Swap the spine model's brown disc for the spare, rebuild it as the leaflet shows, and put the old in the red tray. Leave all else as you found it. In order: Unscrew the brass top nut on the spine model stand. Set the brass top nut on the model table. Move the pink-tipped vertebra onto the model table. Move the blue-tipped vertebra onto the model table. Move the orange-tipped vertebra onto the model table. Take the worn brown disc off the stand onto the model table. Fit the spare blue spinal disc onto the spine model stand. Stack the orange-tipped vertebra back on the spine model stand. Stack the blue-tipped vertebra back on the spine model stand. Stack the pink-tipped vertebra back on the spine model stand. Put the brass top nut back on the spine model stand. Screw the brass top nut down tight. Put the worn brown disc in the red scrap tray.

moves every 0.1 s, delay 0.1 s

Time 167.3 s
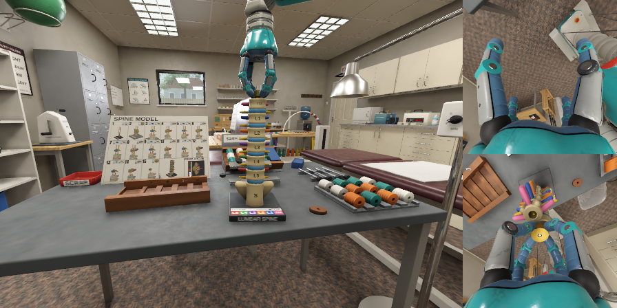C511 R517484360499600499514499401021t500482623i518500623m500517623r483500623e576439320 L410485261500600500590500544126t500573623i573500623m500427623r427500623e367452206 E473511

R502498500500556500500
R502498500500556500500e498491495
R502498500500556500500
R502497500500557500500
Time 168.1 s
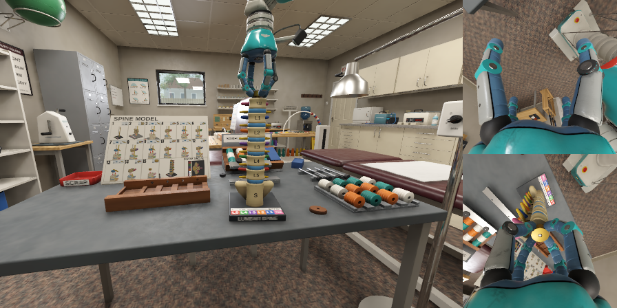C511 R517484360499600500400499497021t500483623i518500623m500517623r483500622e574433316 L410485261500600500590500544126t500573623i573500623m500427623r427500623e367452206 E473511

R502497500500552500500
R502497499500532500500i479500489m500476486
R502497499500512500500
hold
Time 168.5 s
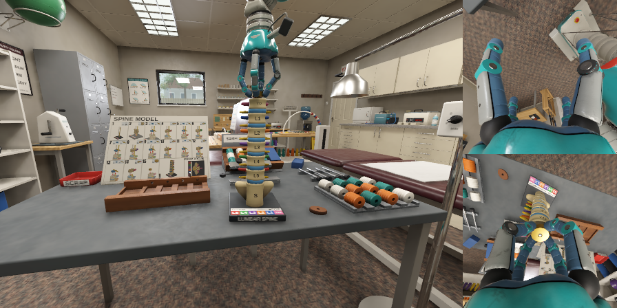C511 R517484360500600499407500536021t500483623i518500623m500517623r483500622e573431315 L410485261500600500590500544126t500573623i573500623m500427623r427500623e367452206 E473511

hold
R502498499500493500500t500513494i484500492m500482490r516500491
R502498499500485500500t500504499i494500498m500493498r506500498
R502497499500468500500t500499500i501500500m500501500r499500500
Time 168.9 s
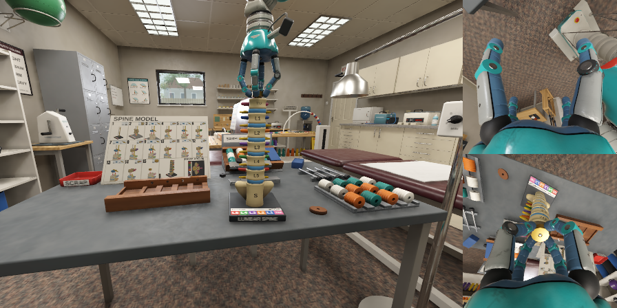C511 R517484360499600499404500527022t500482624i519500623m500518623r483500623e573431315 L410485261500600500590500544126t500573623i573500623m500427623r427500623e367452206 E473511

R502498499501452500500t500498500i502500500m500502500r498500500
R502499499500444500500t500497499i503500499m500503499r497500499
R501499499500443499500t500496499i503500499m500503499r496500499
R500499499500445500500t500496500i503500500m500503499r495500500e501505503
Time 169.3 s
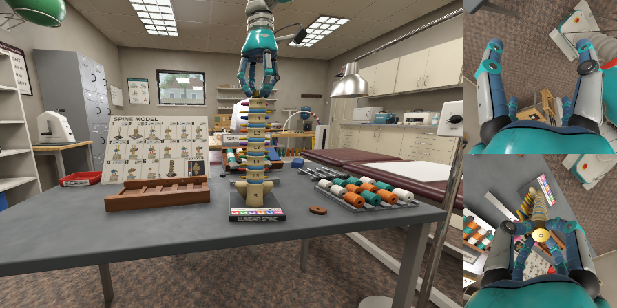C511 R517484360500600500417500444031t500478623i522500623m500522623r479500622e575435317 L410485261500600500590500544126t500573623i573500623m500427623r427500623e367452206 E473511

R500498499500444500500m500503500
R500498499500444500500t500498500m500502500
R500499499500443500500
R500499499500444500500i501500500
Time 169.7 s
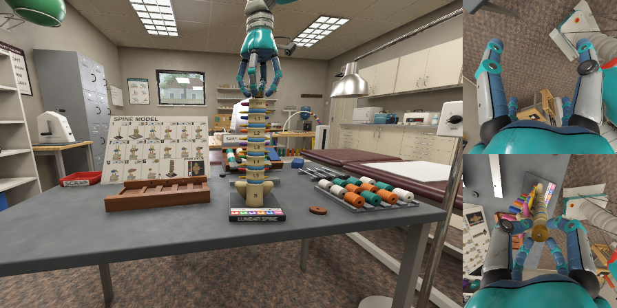C511 R517484360500600499487499401035t500476623i523500623m500525623r476500623e575437319 L410485261500600500590500544126t500573623i573500623m500427623r427500623e367452206 E473511

R501498499501444500500
R501498499500444500500e502504501
R500499499500445500500
R500499499500445500500
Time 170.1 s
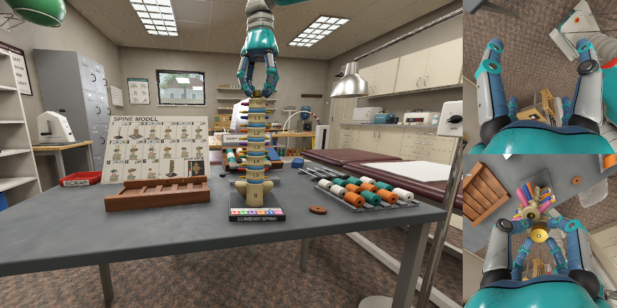C511 R517484360500600500557500418036t500476623i524500623m500525623r476500623e576440320 L410485261500600500590500544126t500573623i573500623m500427623r427500623e367452206 E473511

R501499499500444500500
R501498499500444500500
R500498499500444500500
R500499499500444500500e501505502
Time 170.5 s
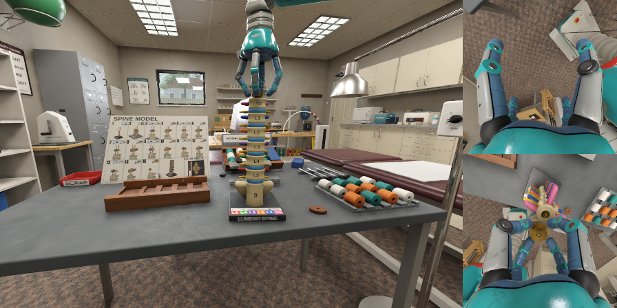C511 R517484360500600500599500487036t500476623i524500623m500525623r476500623e576443322 L410485261500600500590500544126t500573623i573500623m500427623r427500623e367452206 E473511

R500499499500444500500
R501498499500444500500
R500498500500444500500
R500499500500444501500e501503501
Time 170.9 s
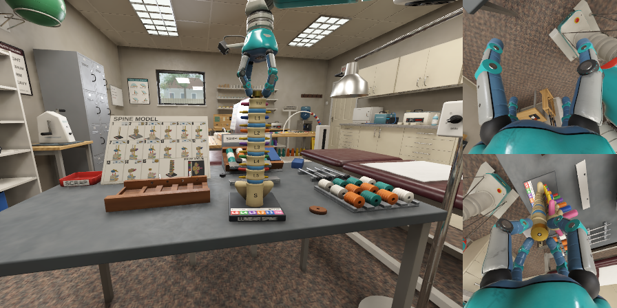C511 R517484360500600500576500565036t500476623i524500623m500525623r476500623e576445323 L410485261500600500590500544126t500573623i573500623m500427623r427500623e367452206 E473511

R500499499500444500500
R501498499500444500500
R501499499500444500500
R500499499500443500500
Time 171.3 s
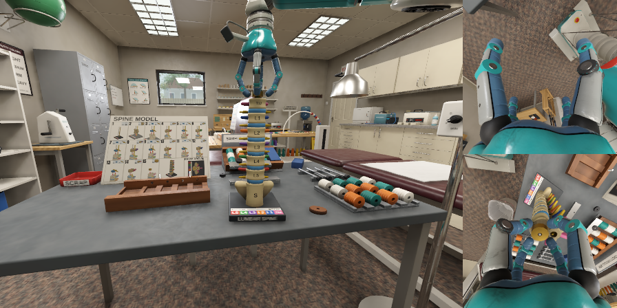C511 R517484360500600499502501600036t500476623i524500623m500525623r476500623e576447323 L410485261500600500590500544126t500573623i573500623m500427623r427500623e367452206 E473511

R500498499500444500500
R500499499500444500500
R500499499501448500500e500502501
R501499499501467500500
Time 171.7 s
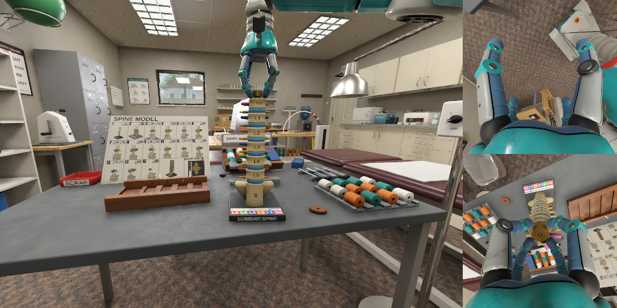C511 R517484360500600500428500570036t500476623i524500623m500525623r476500623e576449324 L410485261500600500590500544126t500573623i573500623m500427623r427500623e367452206 E473511

R501498499500488500500
hold
hold
R500498499500506500500t500504500i496500500m500496500r503500500
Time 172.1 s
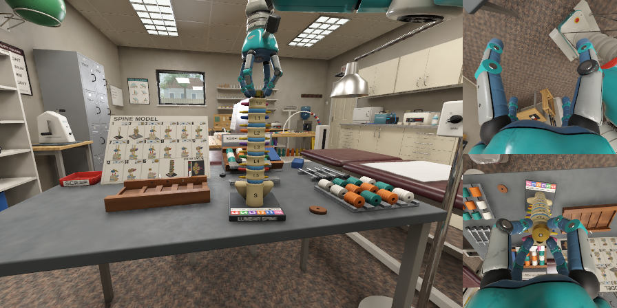C511 R517484360500600500421500562036t500476623i524500623m500525623r476500623e576449324 L410485261500600500590500544126t500573623i573500623m500427623r427500623e367452206 E473511

R500498499500515500500i495500500r504500500
R500499499500532500500t500505500m500496500
R500499499500547500500t500505500i495500500m500495500r504500500
R501498499500554500500t500505500i499500500r504500500
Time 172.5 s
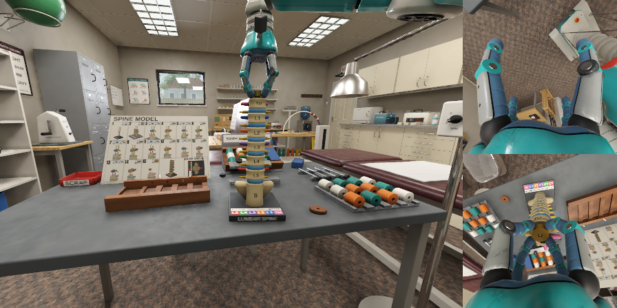C511 R517484360500600500455500590026t500481623i520500623m500520623r480500623e576449324 L410485261500600500590500544126t500573623i573500623m500427623r427500623e367452206 E473511

R501498499500556500500t500499500i501500500m500495500r504500500e501493497
R501498500500556500500m500500499r504500501
R501499500500556500500t500505498i494500498m500495498r503500499
R500499499500556501500t500513495i485500494m500488494r511500494
